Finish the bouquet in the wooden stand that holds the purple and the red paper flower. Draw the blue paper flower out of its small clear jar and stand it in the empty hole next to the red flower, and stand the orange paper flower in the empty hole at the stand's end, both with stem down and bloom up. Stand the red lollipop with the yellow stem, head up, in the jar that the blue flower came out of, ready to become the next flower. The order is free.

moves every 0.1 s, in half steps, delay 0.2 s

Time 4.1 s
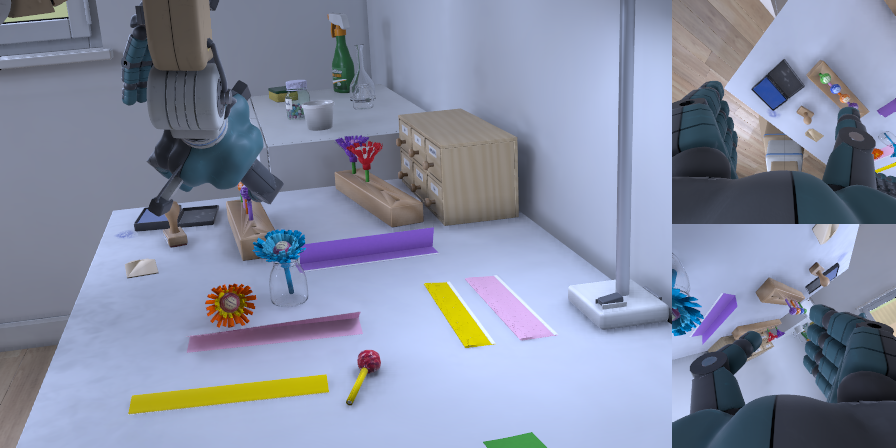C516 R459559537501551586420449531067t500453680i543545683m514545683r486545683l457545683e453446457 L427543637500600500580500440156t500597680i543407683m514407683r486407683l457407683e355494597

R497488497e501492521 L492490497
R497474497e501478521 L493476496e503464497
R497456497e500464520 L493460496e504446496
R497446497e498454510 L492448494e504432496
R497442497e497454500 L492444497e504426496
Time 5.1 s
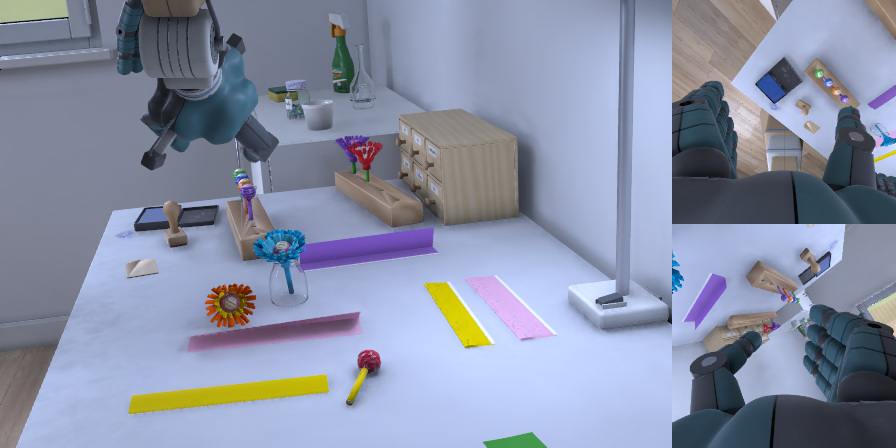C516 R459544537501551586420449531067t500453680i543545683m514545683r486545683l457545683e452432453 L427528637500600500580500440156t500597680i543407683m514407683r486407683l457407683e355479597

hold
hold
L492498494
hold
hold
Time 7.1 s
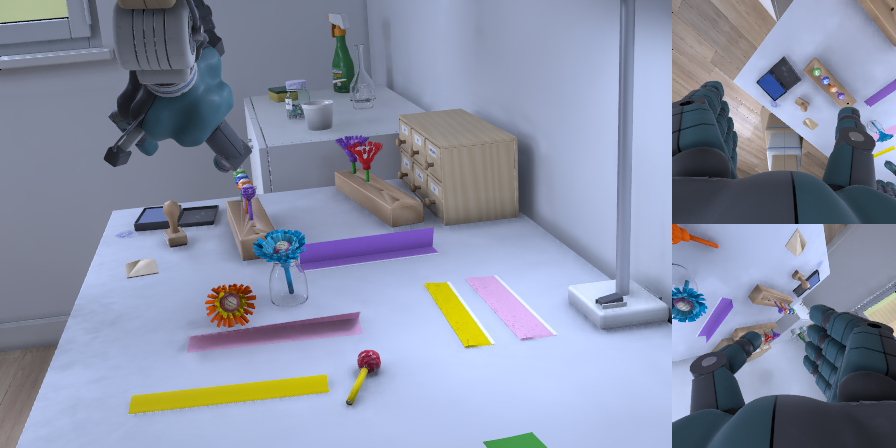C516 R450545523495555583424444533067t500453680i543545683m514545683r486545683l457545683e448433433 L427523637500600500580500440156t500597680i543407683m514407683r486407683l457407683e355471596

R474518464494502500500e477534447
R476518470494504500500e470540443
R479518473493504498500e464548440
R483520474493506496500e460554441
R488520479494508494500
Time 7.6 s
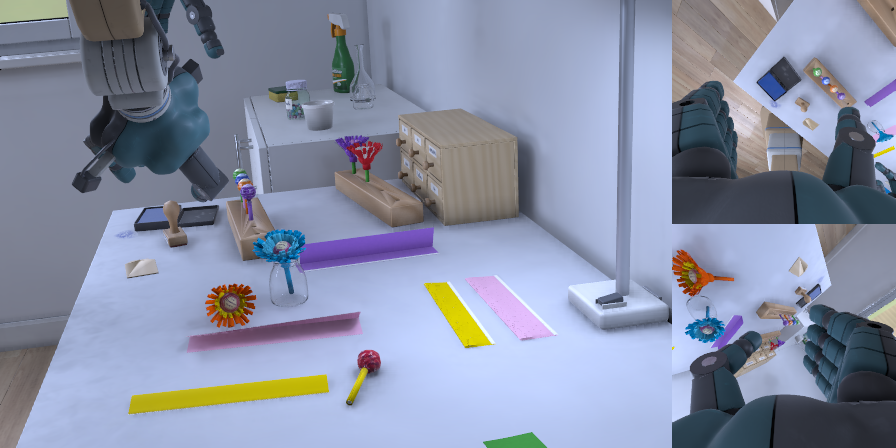C516 R444552514496559581426444536067t500453680i543545683m514545683r486545683l457545683e440445413 L427523637500600500580500440156t500597680i543407683m514407683r486407683l457407683e355471596

R490520481496510493500
R497520486496514490500
R503518489496516490500
R506514492496518490500
R510510493496520490500
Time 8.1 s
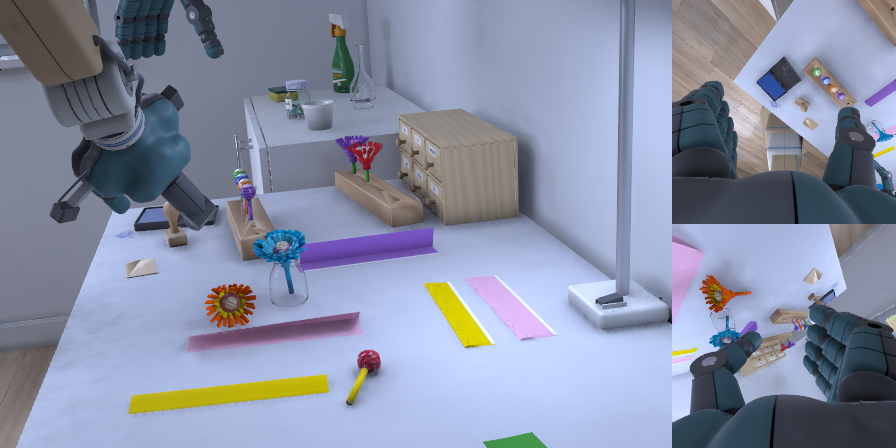C516 R442559510505562578426450544067t500453680i543545683m514545683r486545683l457545683e424465396 L427523637500600500580500440156t500597680i543407683m514407683r486407683l457407683e355471596

R516508493497522489500
R517506495497524489500
R519504493499524490500
R519502493499524490500
R521498493499524490500
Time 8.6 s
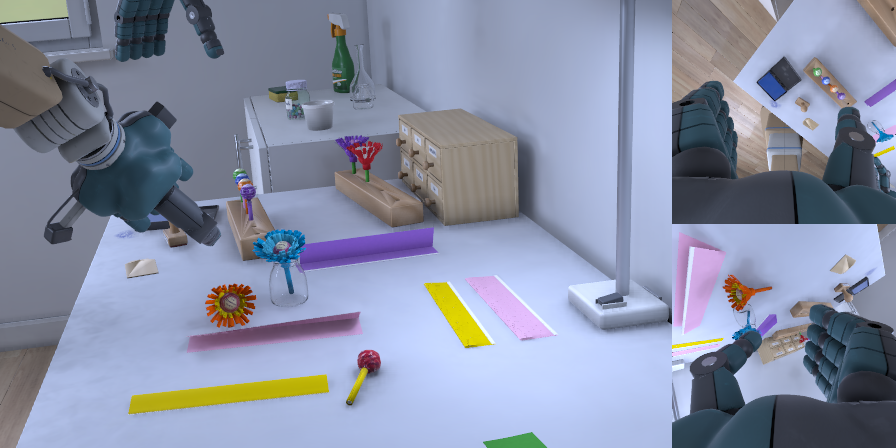C516 R447565508528563573432459562067t500453680i543545683m514545683r486545683l457545683e407484389 L427523637500600500580500440156t500597680i543407683m514407683r486407683l457407683e355471596

R521496493500524492500
R519496490502524493500
R516494490502524493500
R514492492502522493500
R511492492502518493500
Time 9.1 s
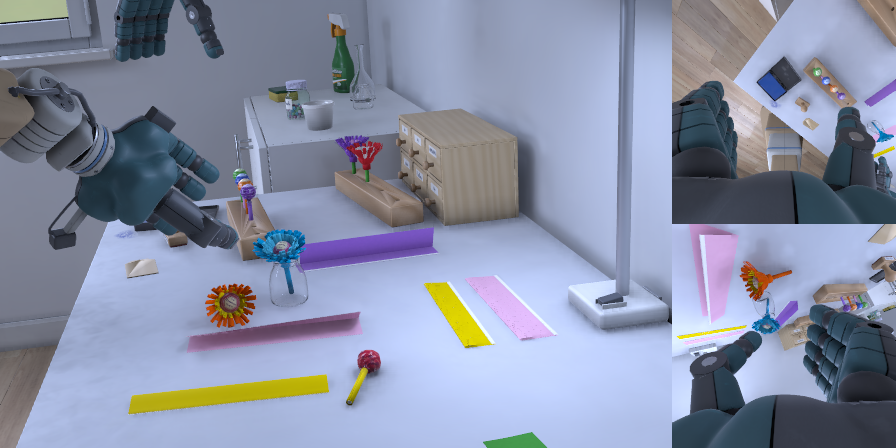C516 R453566506549560563445464576067t500453680i543545683m514545683r486545683l457545683e392499390 L427523637500600500580500440156t500597680i543407683m514407683r486407683l457407683e355471596

R510492490500516494500
R509494492501512496500
R504494493501510499500
R501496496501506499500
R499496499
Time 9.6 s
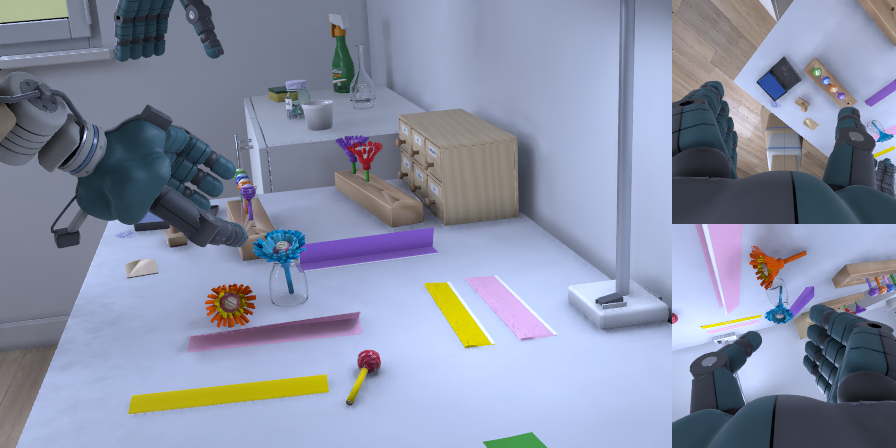C516 R457564504561557555457466583067t500453680i543545683m514545683r486545683l457545683e383508393 L427523637500600500580500440156t500597680i543407683m514407683r486407683l457407683e355471596

hold
R499496499499502499500
hold
R497496500500500500500
R500500503
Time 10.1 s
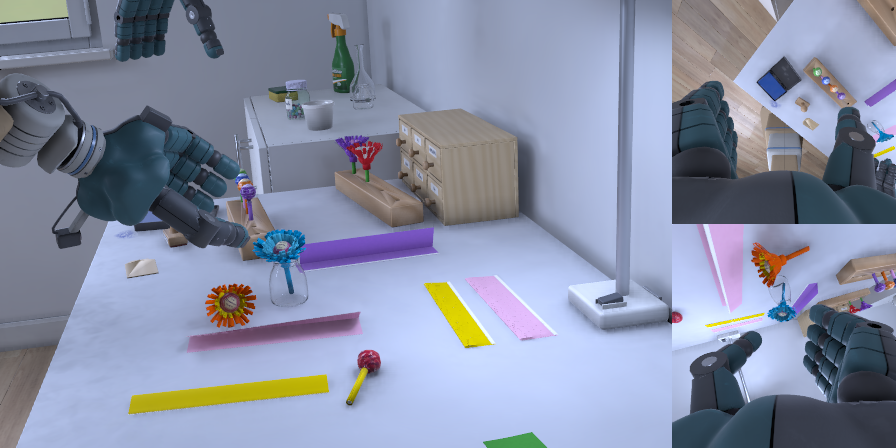C516 R458564503564556553459466585067t500453680i543545683m514545683r486545683l457545683e381510394 L427523637500600500580500440156t500597680i543407683m514407683r486407683l457407683e355471596

R506510509
R514522517501498501500
R524534524500498503500
R525536526
R521530522500500503500 L494496497
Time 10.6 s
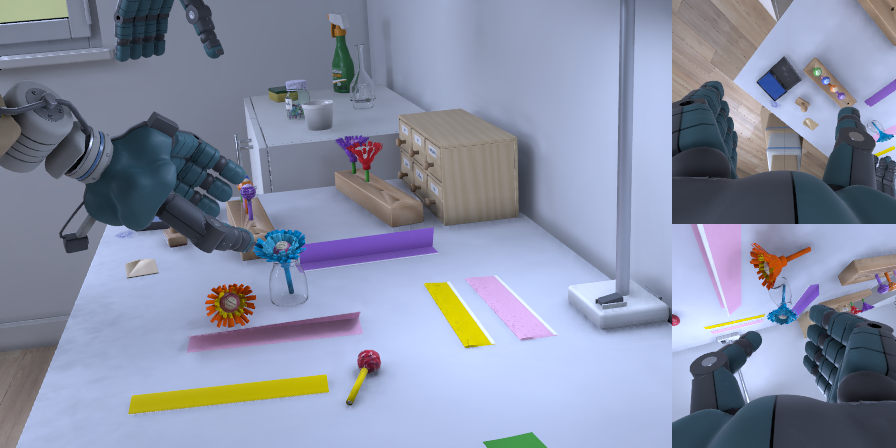C516 R460567505563556553459466584067t500453680i543545683m514545683r486545683l457545683e381514397 L427523637500600500580500440156t500597680i543407683m514407683r486407683l457407683e355471596

R512520516
R507512510
R503506503
R500500500
hold
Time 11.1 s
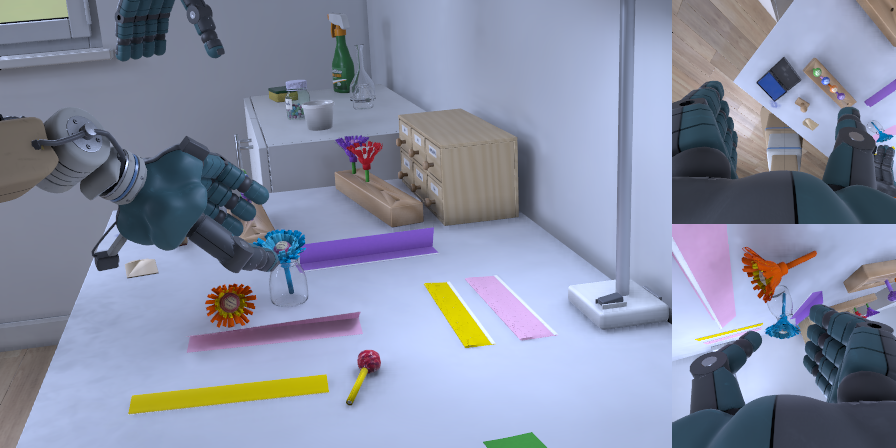C516 R465575511562557554459465584067t500453680i543545683m514545683r486545683l457545683e381524405 L427523637500600500580500440156t500597680i543407683m514407683r486407683l457407683e355470596

hold
hold
hold
R497496500
R497498503
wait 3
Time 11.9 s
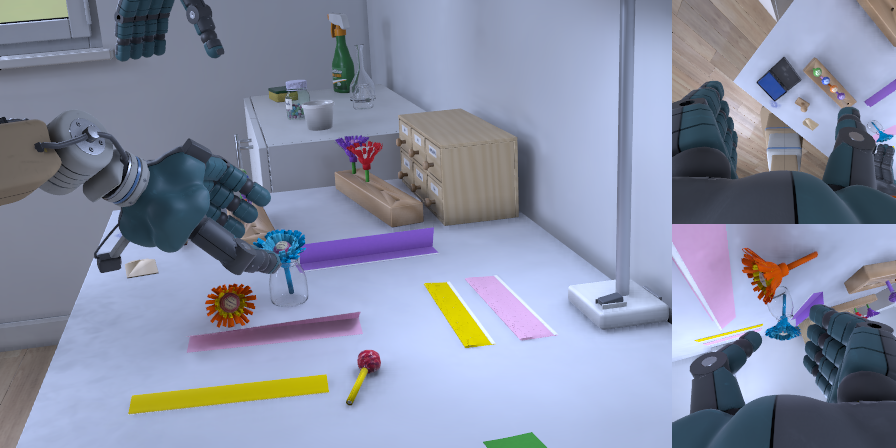C516 R466576511562557554459465584067t500453680i543545683m514545683r486545683l457545683e382524405 L427523637500600500580500440156t500597680i543407683m514407683r486407683l457407683e355470596

R506506509501498501500
R515518521500498503500
R522524526
R522522523
R517514517
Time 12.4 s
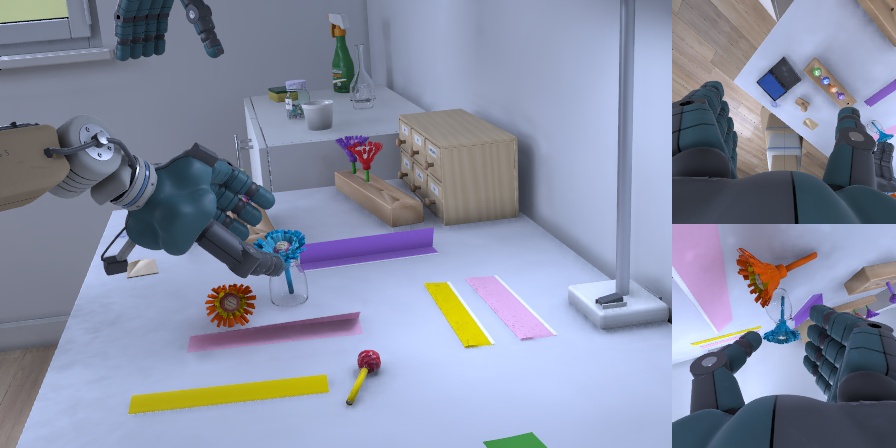C516 R467577513561558554459464584067t500453680i543545683m514545683r486545683l457545683e383527408 L427522637500600500580500440156t500597680i543407683m514407683r486407683l457407683e355470596

R510508510
R503502503
hold
hold
hold
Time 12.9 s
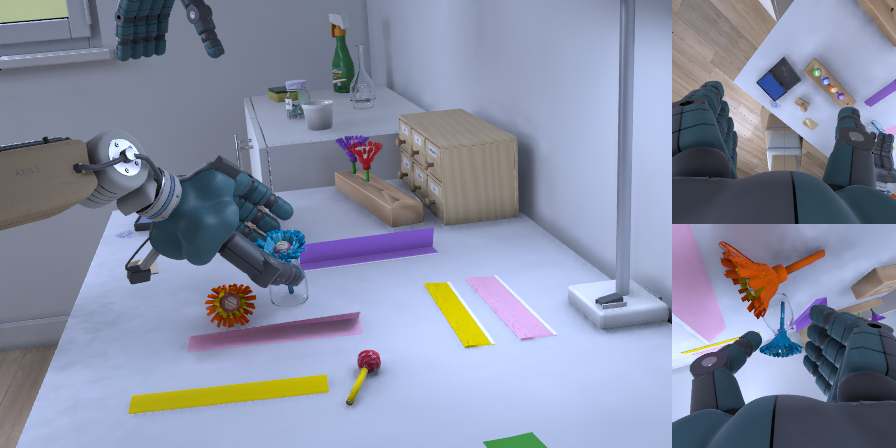C516 R472583518561558554459464584067t500453680i543545683m514545683r486545683l457545683e385531414 L427523637500600500580500440156t500597680i543407683m514407683r486407683l457407683e355470596

Rt500503500i500497500m500497500r500497500l500497500
Rt500508500i500492500m500492500r500492500l500492500
Rt500512500i500488500m500488500r500488500l500488500
Rt500512500i500488500m500488500r500488500l500488500
Rt500512500i500488500m500488500r500488500l500488500
Rt500504500i500499500m500499500r500499500l500499500
Rt500503500i500499500m500499500r500499500l500499500
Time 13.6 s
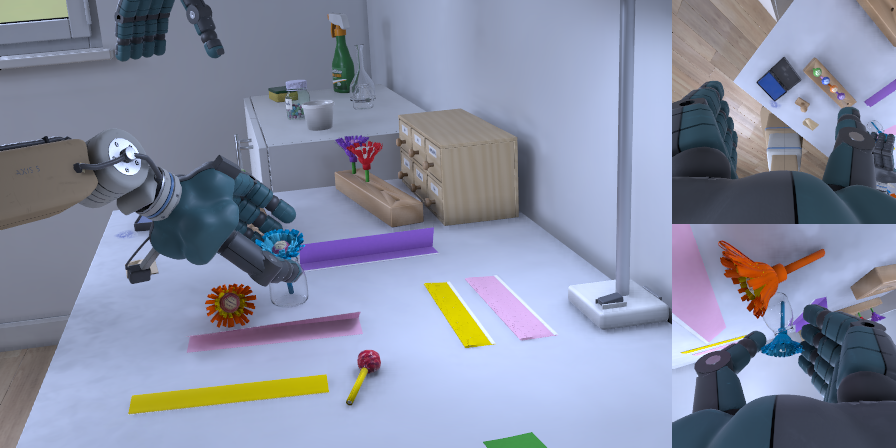C516 R472583518561558554459464584048t500461680i543535683m514535683r486535683l457535683e385531414 L427523637500600500580500440156t500597680i543407683m514407683r486407683l457407683e355470596

Rt500505499i500499500m500499500r500499500l500499500
R497494500i500497500m500497500r500497500l500497500
R497480494t500504499
R496464490t500502500i500498500m500498500r500498500l500498500
R495450486
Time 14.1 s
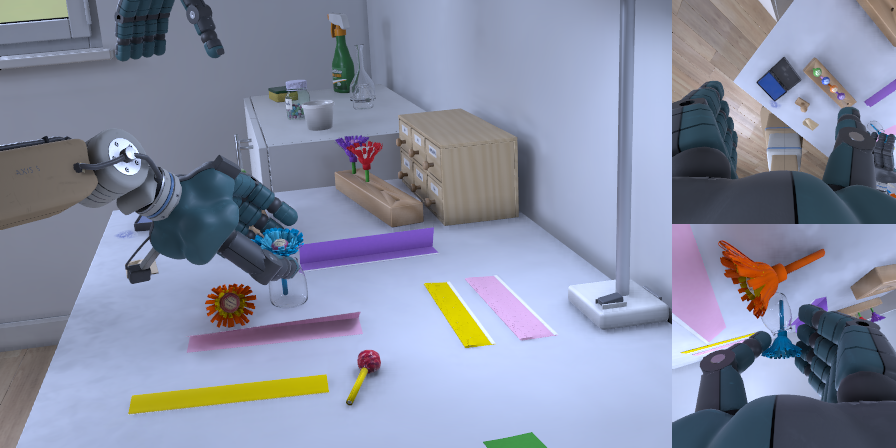C516 R472583518561558554459464584036t500468680i543530683m514530683r486530683l457530683e385531414 L427523637500600500580500440156t500597680i543407683m514407683r486407683l457407683e355470596

R495444483t500501500i500498500m500498500r500498500l500498500
R496444484t500502500
R497452486t500503500i500498500m500498500r500498500l500498500
R496464490t500498501i500501500m500501500r500501500l500501500
R494478494t500501500i500499500m500499500r500499500l500499500
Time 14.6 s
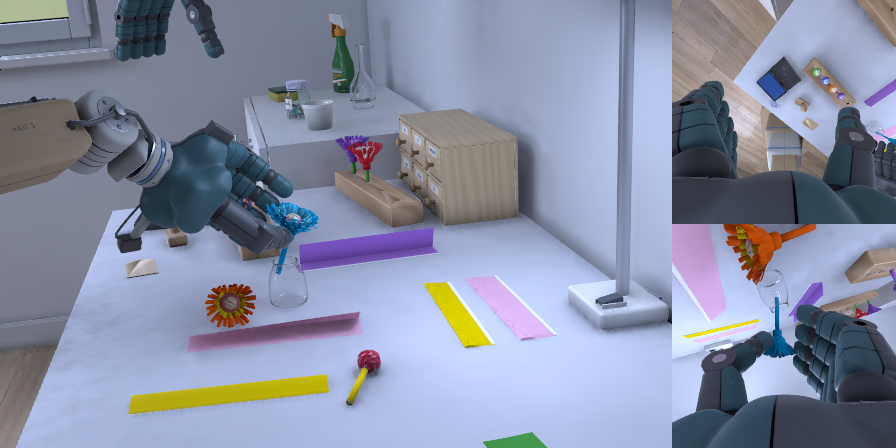C516 R472571514560559554459464584031t500470680i543527683m514527683r486527683l457527683e394520404 L427523637500600500580500440156t500597680i543407683m514407683r486407683l457407683e355470596

R497488497t500499501i500501500m500501500r500501500l500501500
Rt500502500i500499500m500499500r500499500l500499500
Rt500504499i500498500m500498500r500498500l500498500
Rt500507498i500497499m500497499r500497499l500497499
Ri500497499m500497499r500497499l500497499
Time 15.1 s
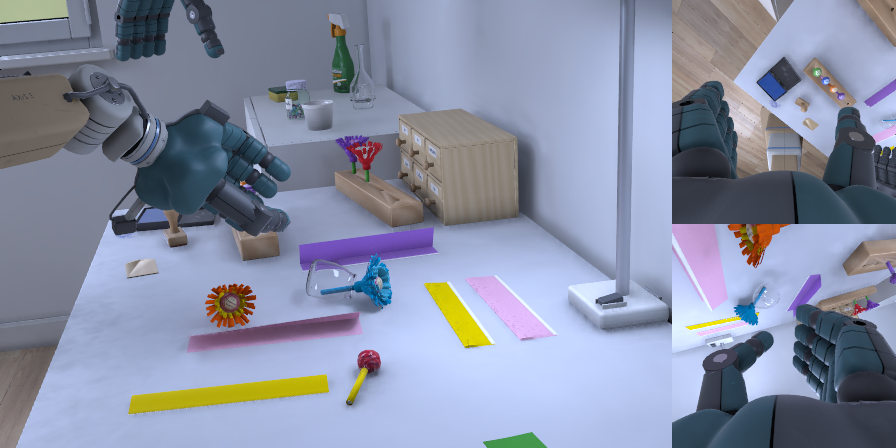C516 R471566513560559554459464584031t500470680i543527683m514527683r486527683l457527683e399514401 L427523637500600500580500440156t500597680i543407683m514407683r486407683l457407683e355470596

Rt500498501i500500501m500500501r500500501l500500501
Ri500501501m500501501r500501501l500501501
R500498500t500493502i500504501m500504501r500504501l500504501
R517504503499502504500t500489501i500509500m500509500r500509500l500509500
R537510509497504511500t500485501i500514500m500514500r500514500l500514500
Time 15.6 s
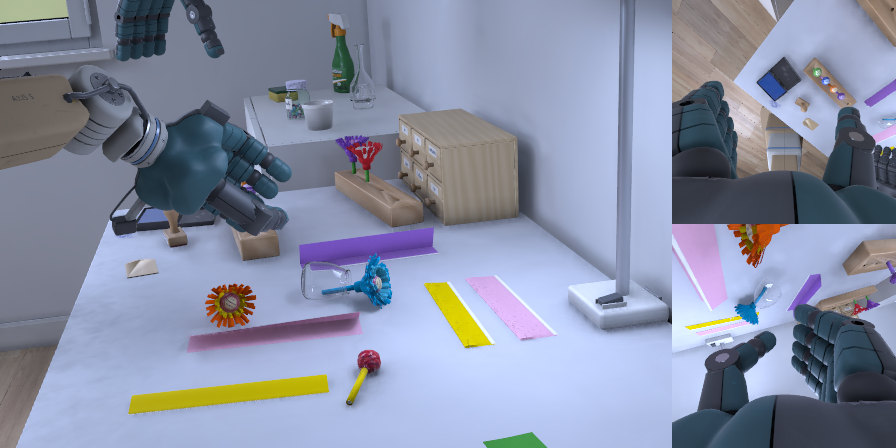C516 R471566513561558554459464584025t500474680i543525684m514525684r486525684l457525684e398514401 L427523637500600500580500440156t500597680i543407683m514407683r486407683l457407683e355470596

R568518515495508518500t500484500i500515500m500515500r500515500l500515500
R590522519491512525500
R599520513485514534500
R593518502481514541500
R574518487481514544500
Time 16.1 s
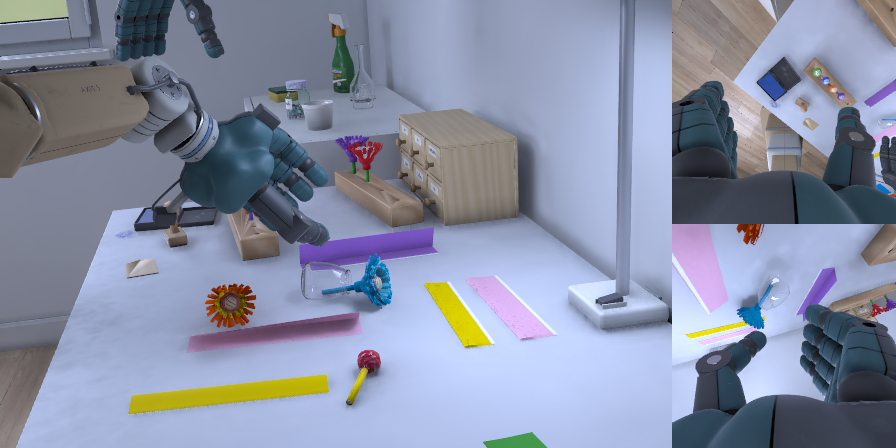C516 R483570515557566550467463587054t500460681i543540684m514540684r486540684l457540684e414514409 L427523637500600500580500440156t500597680i543407683m514407683r486407683l457407683e355470596

R549520475484514546500
R529520469488516548500
R519520471494520548500
R510516476498522547500
R503510483499522545500
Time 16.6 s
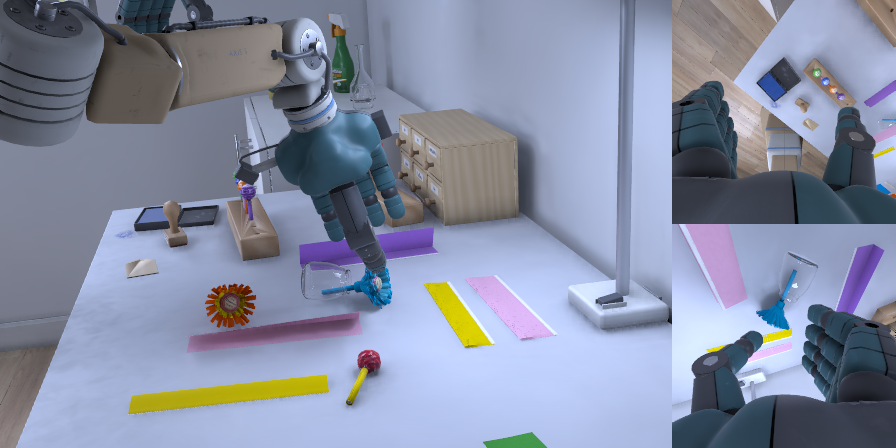C516 R504578512526592530496470595063t500454680i543543684m514543684r486543684l457543684e436510426 L427523637500600500580500440156t500597680i543407683m514407683r486407683l457407683e355471596

R499502490503522544500
R494496494508522543500
R493492498509518536500
R491490503509514527500
R493490504505510517500
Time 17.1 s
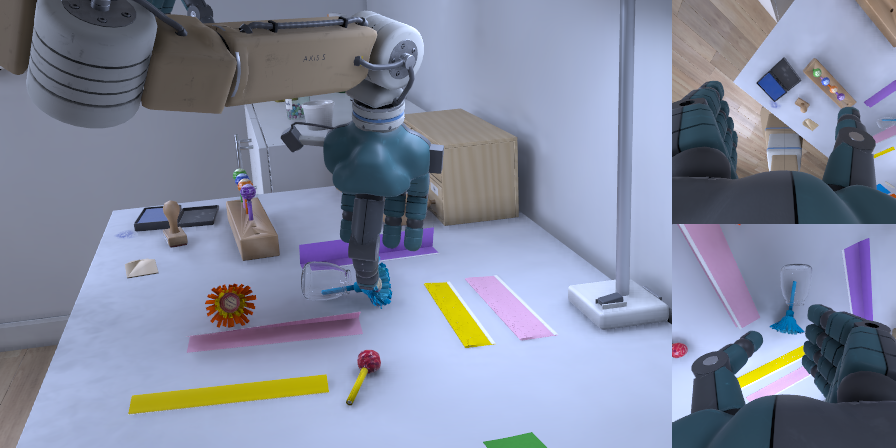C516 R506581508490595531528473592063t500454680i543543684m514543684r486543684l457543684e444509439 L427523637500600500580500440156t500597680i543407683m514407683r486407683l457407683e355471596

R494492503503506509500
R494494500501502504500
hold
hold
hold
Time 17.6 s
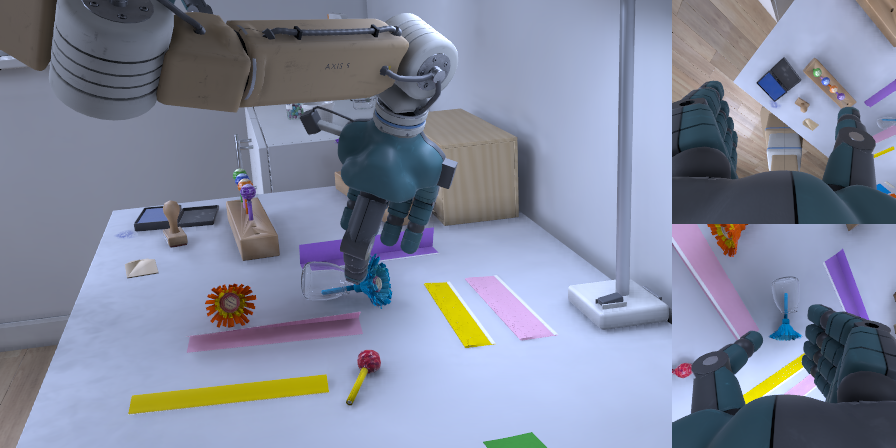C516 R504580509477590537539474588063t500454680i543543684m514543684r486543684l457543684e446508443 L427523637500600500580500440156t500597680i543407683m514407683r486407683l457407683e355471596

R503508506
R508522511
R504530516
R497530514
R491530511 L489496494
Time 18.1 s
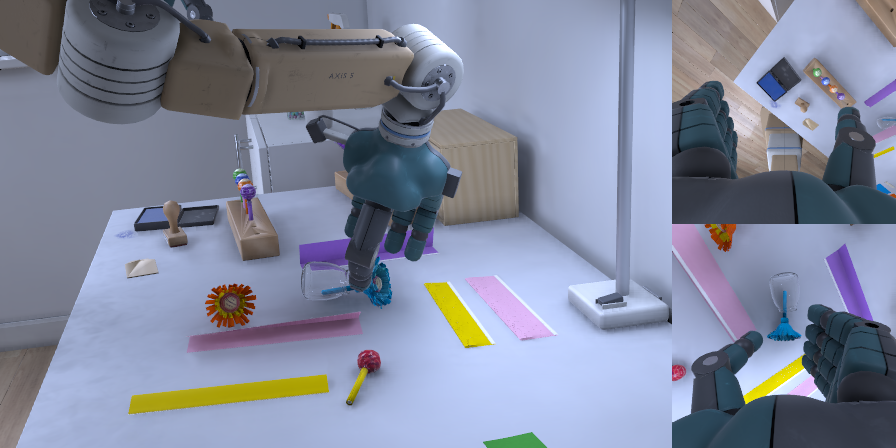C516 R506584511477590537539474588063t500454680i543543684m514543684r486543684l457543684e447510447 L427523637500600500580500440156t500597680i543407683m514407683r486407683l457407683e355471596

R488528511
R490520510
R491510506
R494502503
hold
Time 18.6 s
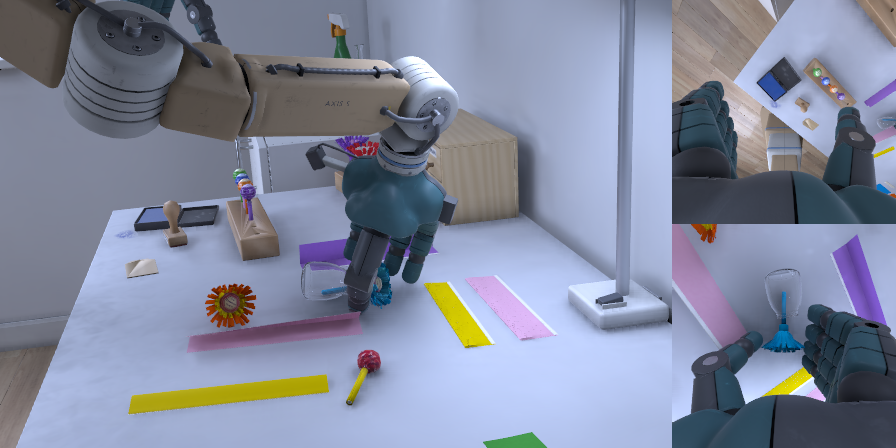C516 R504593514477590537539474588063t500454680i543543684m514543684r486543684l457543684e446514453 L427523637500600500580500440156t500597680i543407683m514407683r486407683l457407683e355472597

hold
Rt500499500
Rt500503500i500497500m500497500r500497500l500497500
Rt500508500i500491500m500491500r500491500l500491500
Rt500512500i500488500m500488500r500488500l500488500
Rt500512500i500487500m500487500r500487500l500487500
Rt500512500i500487500m500487500r500487500l500487500
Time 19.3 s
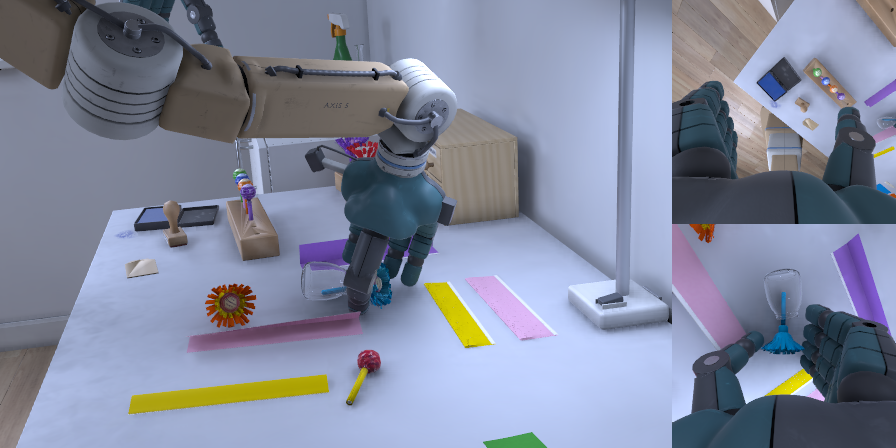C516 R504593514477590536539474588055t500457680i543538684m514538684r486538684l457538684e445515453 L427523637500600500580500440156t500597680i543407683m514407683r486407683l457407683e355471596

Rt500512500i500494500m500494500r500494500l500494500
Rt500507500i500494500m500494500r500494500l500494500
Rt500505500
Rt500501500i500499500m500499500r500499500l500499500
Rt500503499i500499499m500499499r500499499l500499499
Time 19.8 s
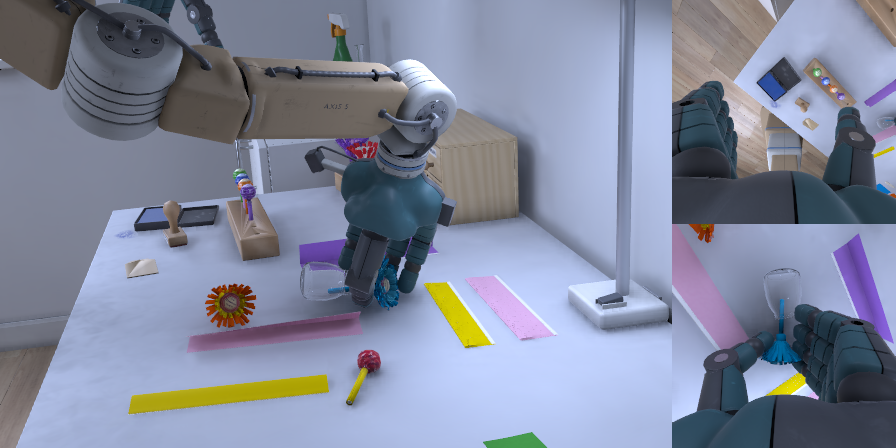C516 R504593514477590537539474588027t500471680i543524684m514524684r486524684l457524684e445515453 L427523637500600500580500440156t500597680i543407683m514407683r486407683l457407683e355471597

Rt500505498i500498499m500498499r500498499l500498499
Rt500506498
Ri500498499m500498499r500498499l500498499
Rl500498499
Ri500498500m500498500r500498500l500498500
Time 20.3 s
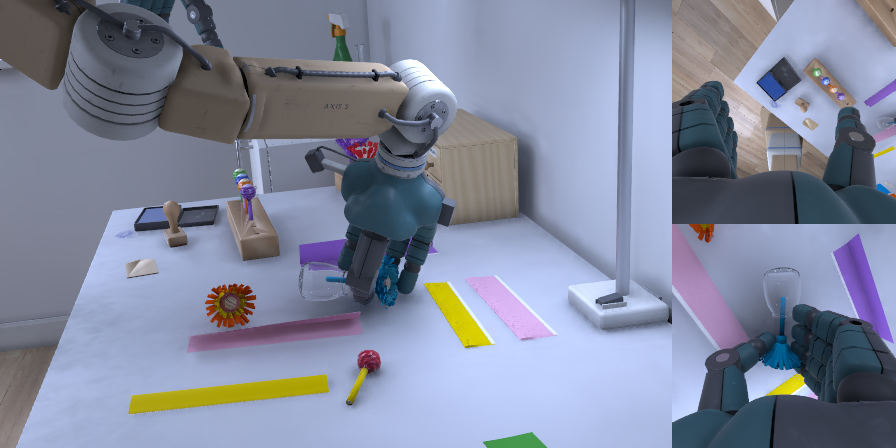C516 R504593514477590537539474588021t500475679i543522683m514522683r486522683l457522683e445515453 L427523637500600500580500440156t500597680i543407683m514407683r486407683l457407683e355471597

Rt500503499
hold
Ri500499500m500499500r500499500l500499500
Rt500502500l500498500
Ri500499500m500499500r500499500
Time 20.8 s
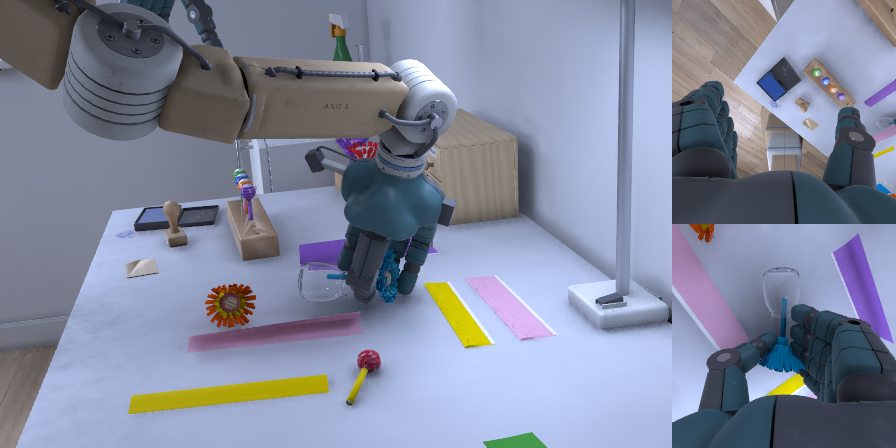C516 R504593514477590537539474588017t500478678i543520683m514520683r486520683l457520683e445515453 L427523637500600500580500440156t500597680i543407683m514407683r486407683l457407683e355471597

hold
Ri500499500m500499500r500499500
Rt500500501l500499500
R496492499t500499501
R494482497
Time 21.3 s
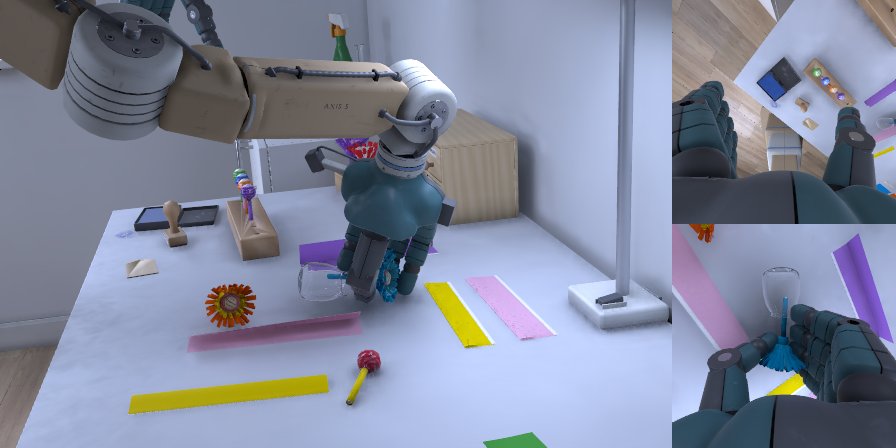C516 R504593514477590537539474588015t500478679i543519683m514519683r486519683l457519683e445515453 L427523637500600500580500440156t500597680i543407683m514407683r486407683l457407683e355471597

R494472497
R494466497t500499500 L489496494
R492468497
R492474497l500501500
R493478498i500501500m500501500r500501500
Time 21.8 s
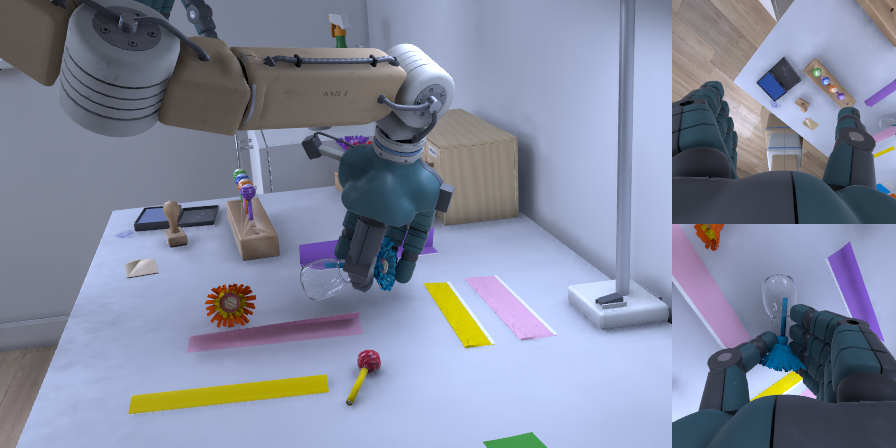C516 R504588514478590537539474588016t500477680i543519683m514519683r486519683l457519683e445513450 L427523637500600500580500440156t500597680i543407683m514407683r486407683l457407683e355472597

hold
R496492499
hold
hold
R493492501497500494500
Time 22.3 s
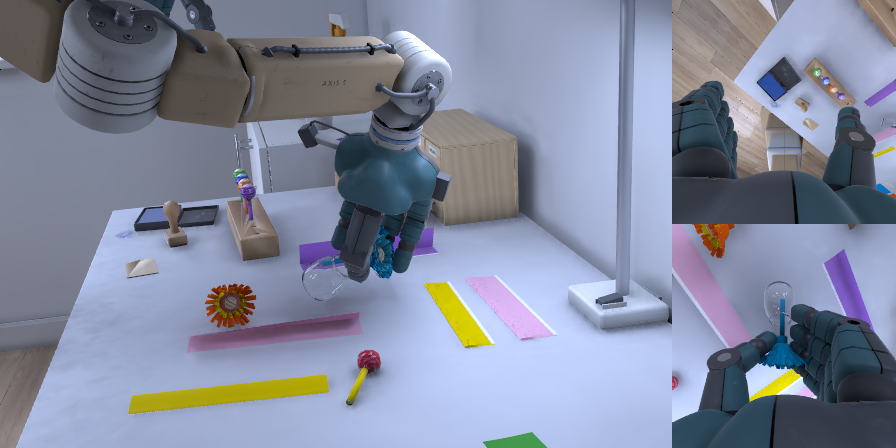C516 R503585514478590537539474588018t500476680i543520683m514520683r486520683l457520683e446512448 L427523637500600500580500440156t500597680i543407683m514407683r486407683l457407683e355472597

R490488504495500489500
R487484504492500486500
R489482505492500483500
R489482505492500483500
R487484504490500484500
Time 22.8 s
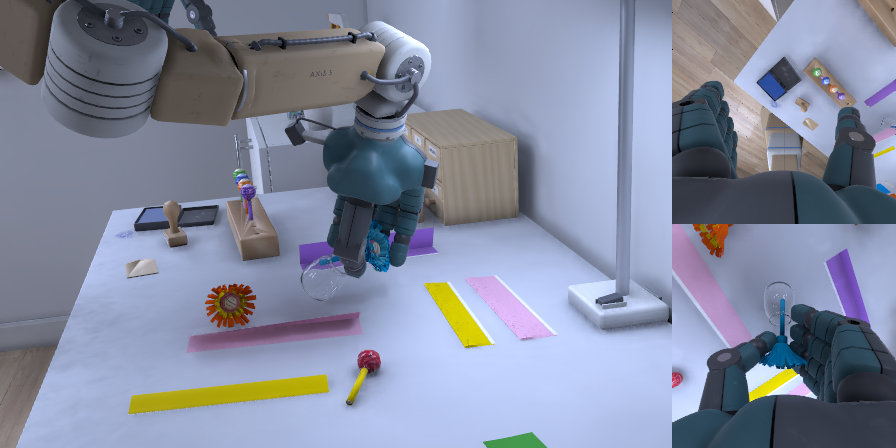C516 R502583515485594532537475589018t500476680i543520683m514520683r486520683l457520683e444512444 L427523637500600500580500440156t500597680i543407683m514407683r486407683l457407683e355472597

R487484504490500484500
R487486504490500484500
R486486505492498486500
R486488505492498486500
R486488505492500486500i500501500m500501500r500501500l500501500
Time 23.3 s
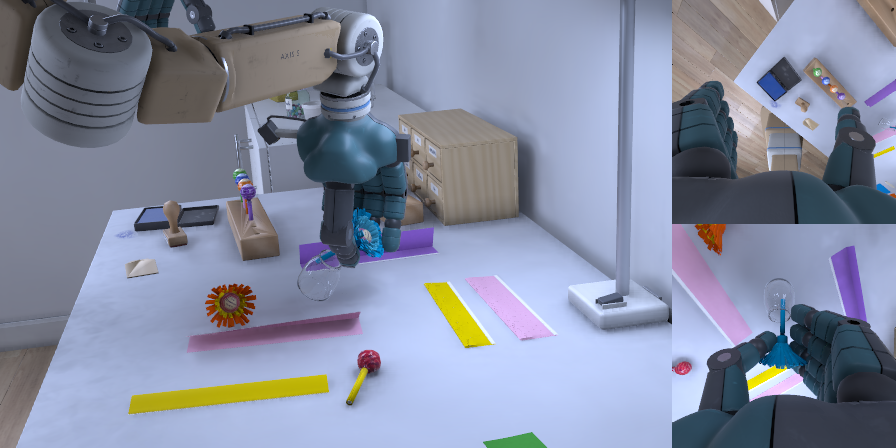C516 R499580516500597523533478592018t500476680i543520683m514520683r486520683l457520683e441513439 L427523637500600500580500440156t500597680i543407683m514407683r486407683l457407683e355472597

R486488505493500487500
R489488505493500487500
R489490505493500487500
R486492505495500489500t500501500
R486492505493500490500t500502500
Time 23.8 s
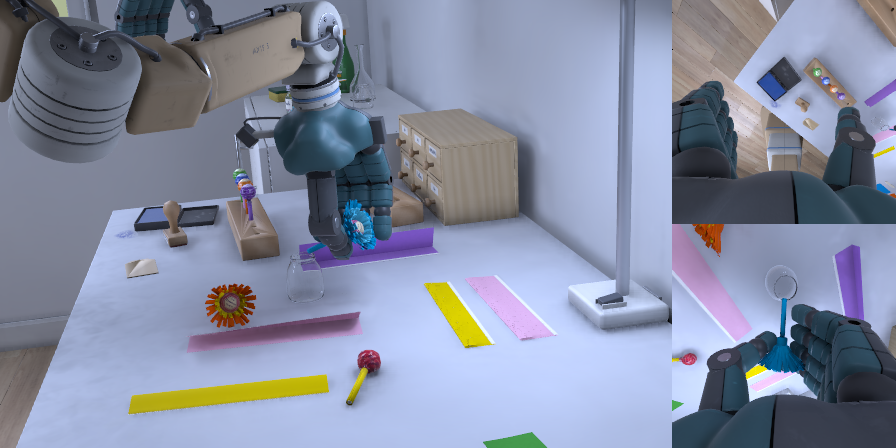C516 R497578518513598516530480593019t500476680i543521683m514521683r486521683l457521683e438517439 L427523637500600500580500440156t500597680i543407683m514407683r486407683l457407683e355472597

R486492505492500489500
R483494508495500489500
R484494507494500491500
R490494504496500493500t500499500
Ri500498500m500498500r500498500l500498500
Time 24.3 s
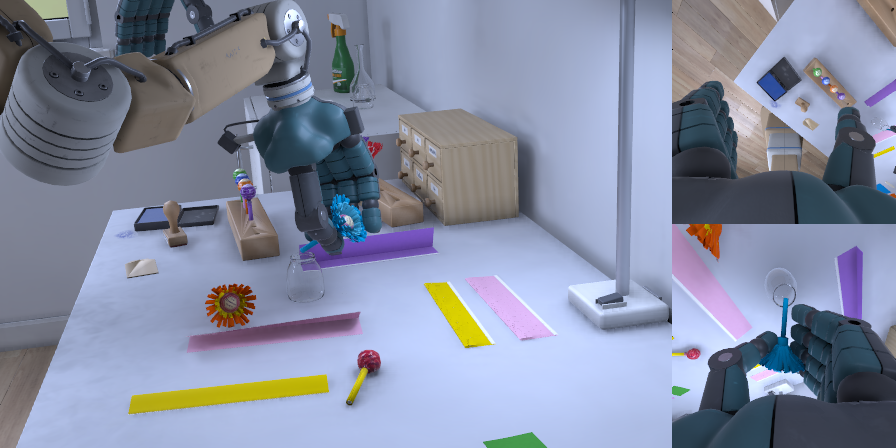C516 R493577519523597511529483594017t500478680i543521683m514521683r486521683l457521683e434522441 L427523637500600500580500440156t500597680i543407683m514407683r486407683l457407683e355472596

R496496499i500500501m500500501r500500501l500500501
hold
Rt500499500i500501500m500501500r500501500l500501500
R497496500
hold
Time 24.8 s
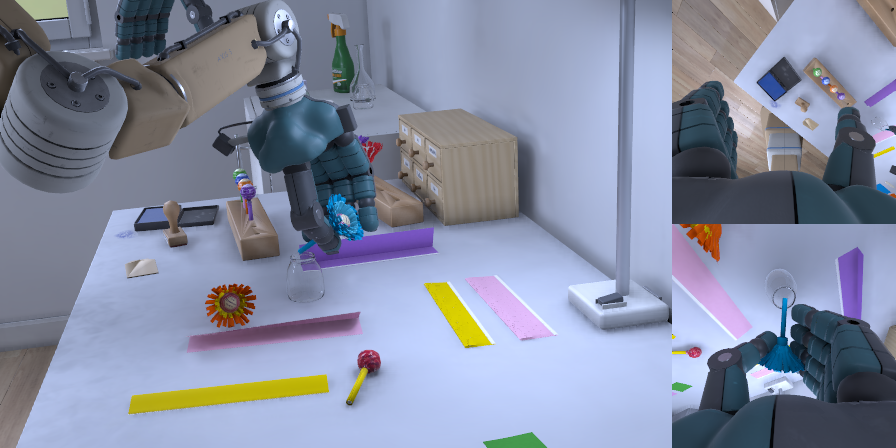C516 R493577520525596509528483594018t500477680i543521684m514521684r486521684l457521684e433524442 L427523637500600500580500440156t500597680i543407683m514407683r486407683l457407683e355472596

hold
hold
R499480499
R496464499
R483460508501506504500
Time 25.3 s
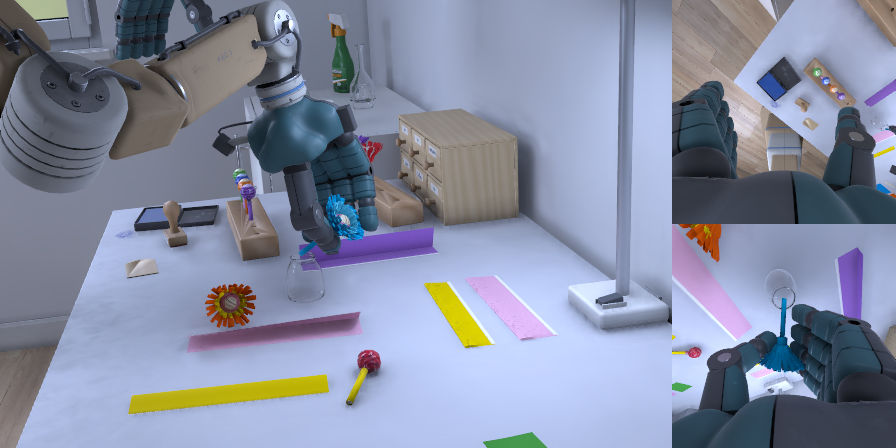C516 R493577520525596509528483594019t500476680i543521683m514521683r486521683l457521683e433524442 L427523637500600500580500440156t500597680i543407683m514407683r486407683l457407683e355472596

R466468519504512507500
R446482533505518511500
R430494543507522516500
R424500548510524519500t500501500
R424502548510524519500
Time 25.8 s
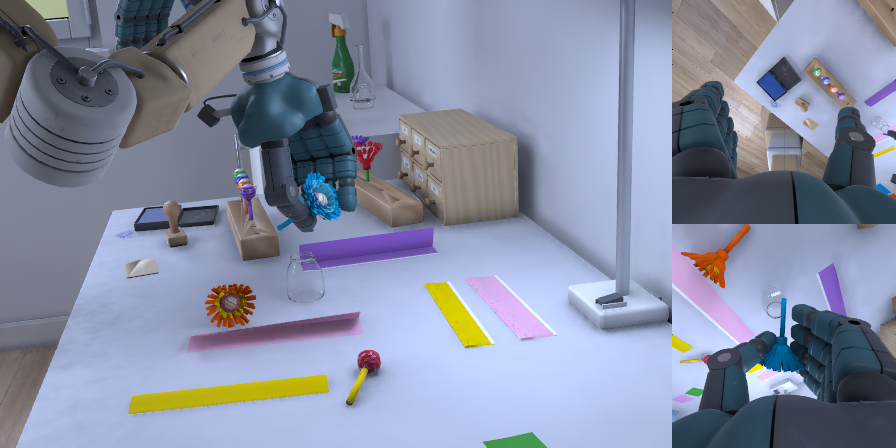C516 R484570525520597510539482590019t500476680i543521683m514521683r486521683l457521683e435523444 L427523637500600500580500440156t500597680i543407683m514407683r486407683l457407683e355472596

R426512547508524517500
R430522545508522517500
R436532546510520516500
R443538544508520514500
R448542539507518513500t500499500
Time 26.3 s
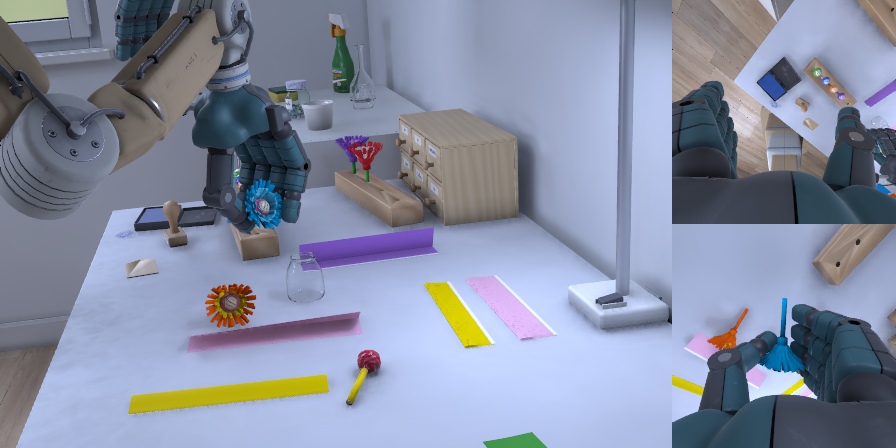C516 R466573537508599515559483579019t500477680i543521683m514521683r486521683l457521683e426535456 L427523637500600500580500440156t500597680i543407683m514407683r486407683l457407683e355472596

R456540532507514510500
R470536521504508507500
R483532511503504503500
R490532504
R493532501t500501500
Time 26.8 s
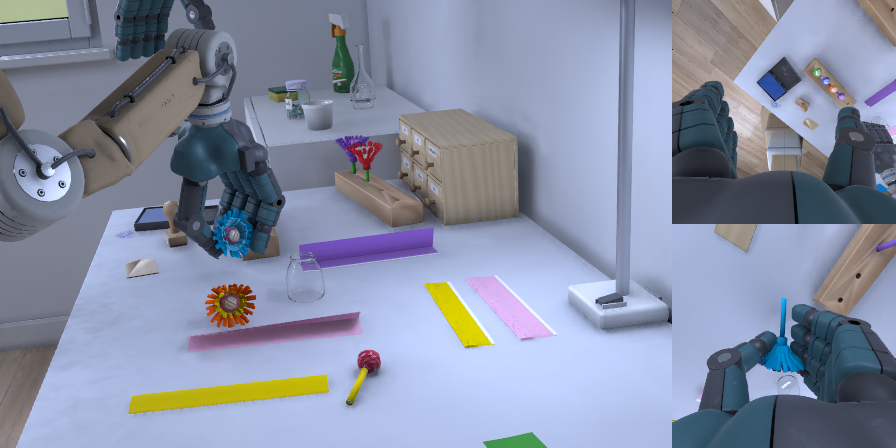C516 R453586548499598520572486568019t500476680i543521683m514521683r486521683l457521683e413543464 L427522637500600500580500440156t500597680i543407683m514407683r486407683l457407683e355471596

R493524501500500500500
R496516501
hold
hold
hold
